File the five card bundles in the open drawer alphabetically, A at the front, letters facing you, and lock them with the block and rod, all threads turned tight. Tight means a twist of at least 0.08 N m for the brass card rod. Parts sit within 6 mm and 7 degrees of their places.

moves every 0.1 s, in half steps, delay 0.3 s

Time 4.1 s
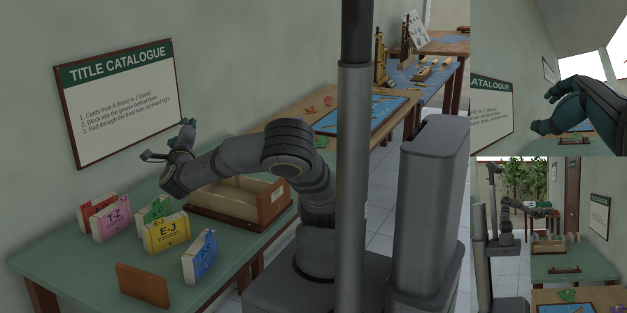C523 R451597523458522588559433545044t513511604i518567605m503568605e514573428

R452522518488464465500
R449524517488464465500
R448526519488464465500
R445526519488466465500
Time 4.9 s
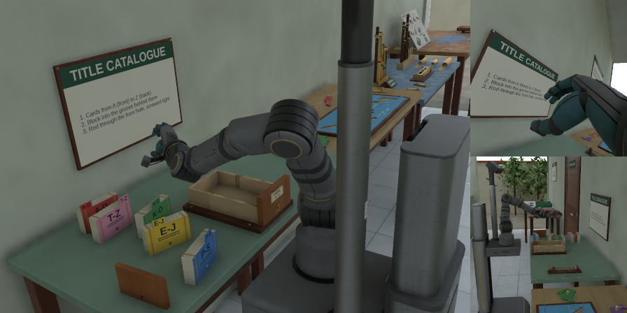C523 R434605527442551564510427567044t513511604i518567605m503568605e516568436

R433536523487466464500
R429538524487468464500
R423542524487468464500
R419548525487470461500
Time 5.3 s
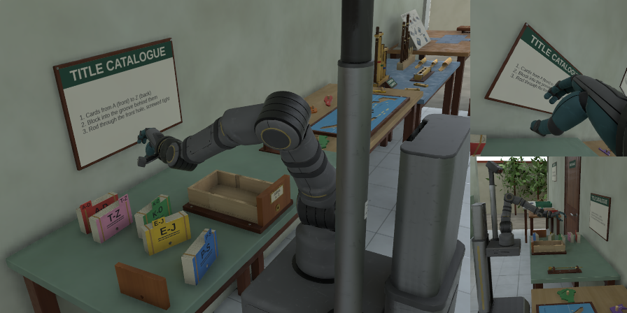C523 R425610529443565550484431571044t513511604i518567605m503568605e513566443

R414554526487470461500
R409560529486472459500
R401566530486474459500
R397574531486476459500
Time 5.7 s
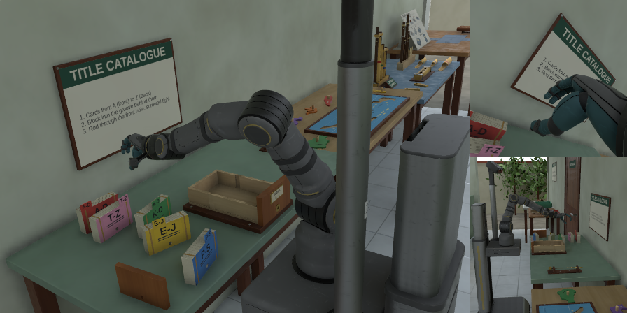C523 R413617532451579536459442570044t513511604i518567605m503568605e505567451

R396578532486478462500e396610563
R409574526488482468500e406618557
R425564517491486474500e427612547
R451544508
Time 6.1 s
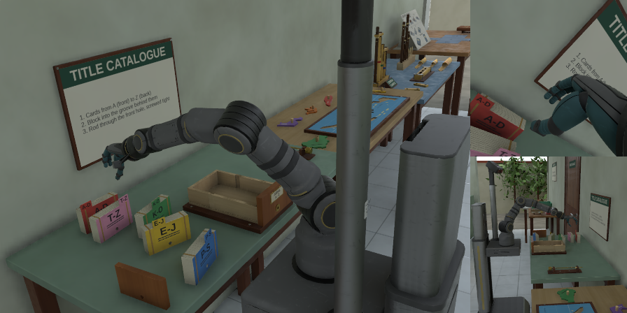C523 R401625536463589526440456567044t513511604i518567605m503568605e492576461

hold
hold
hold
hold
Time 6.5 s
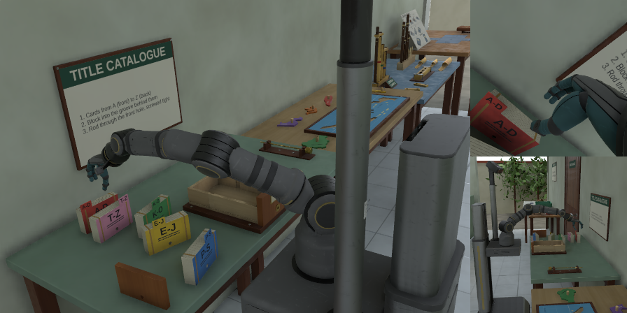C523 R387637540479596517427473563044t513511604i518567605m503568605e479592469

hold
hold
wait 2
R501498502
hold
